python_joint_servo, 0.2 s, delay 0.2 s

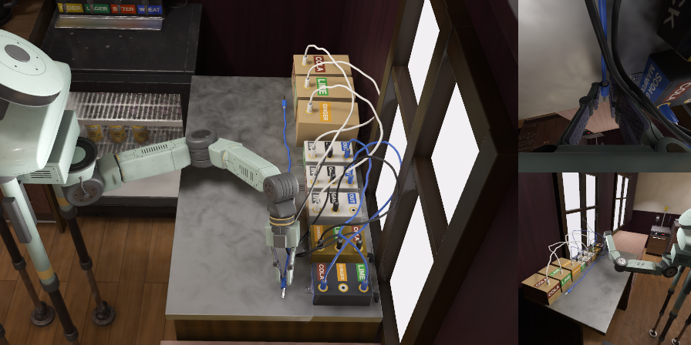R joints -26 89 68 83 81 84 -138, 796 -258 32, 7 -50 -86, 98 -14 16, 15. Torso joints 606. Base. Camera 693 -1164 1433, 2 67 -74, 100 0 3
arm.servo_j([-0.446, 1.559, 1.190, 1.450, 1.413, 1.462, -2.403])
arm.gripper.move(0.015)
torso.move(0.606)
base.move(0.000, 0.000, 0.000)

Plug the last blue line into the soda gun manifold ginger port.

arm.servo_j([-0.586, 1.540, 1.150, 1.777, 1.446, 1.397, -2.592])
arm.gripper.move(0.000)
torso.move(0.609)
